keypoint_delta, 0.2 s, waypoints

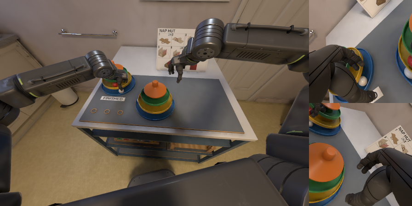R 90 284 374, 0 100 0, -33 0 94, 51, tips 13 8 104, 20 71 105, 6 70 105, -9 34 54, -18 33 48. L -167 374 420, 0 100 0, -11 0 -99, 50, tips 12 -8 104, 20 -70 105, 6 -71 105, -8 -34 56, -18 -33 50. Base. Head -11 52. Camera 527, 0 78 62, 100 0 0

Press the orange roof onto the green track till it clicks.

R549496488499500492507501504t500500500i500500500m500500500r500500502l500500502 L500501500499499496500499505t500500500i500500500m500500500r500500499l499500500 B500500500
